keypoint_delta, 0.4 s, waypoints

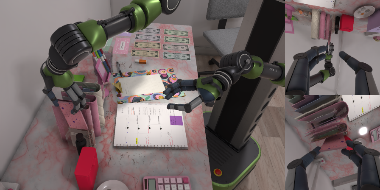R -214 547 523, 5 100 -4, 93 -6 -36, 56, tips 0 -37 145, 12 41 147, -12 30 146. L 105 519 531, -94 34 -8, 9 0 -100, 33, tips 0 26 145, 12 -24 147, -12 -24 147. Camera 773, 2 69 73, 100 -4 0

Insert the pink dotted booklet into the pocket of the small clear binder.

R504503499505497496477504507t500508499i500487498m500500500 L500500500501500495500500504t500499500i500500500m500500500
